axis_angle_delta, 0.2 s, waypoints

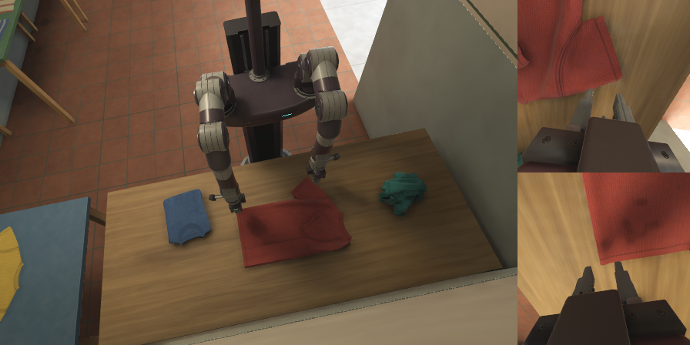R 407 -220 877, -1 0 -100, 100 -1 -1, 36. L 343 162 878, 0 0 -100, -100 0 0, 36. Base. Camera 845 -120 2073, -44 2 -90, 20 98 -7

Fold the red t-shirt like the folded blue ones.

right position: 0.9 0.1 -2.8; rotation: -0.35 -0.93 -0.15 0.3
left position: -0.3 -2.4 -3.0; rotation: -0.41 -0.91 -0.03 0.4
base: 0.0 0.0 0.0
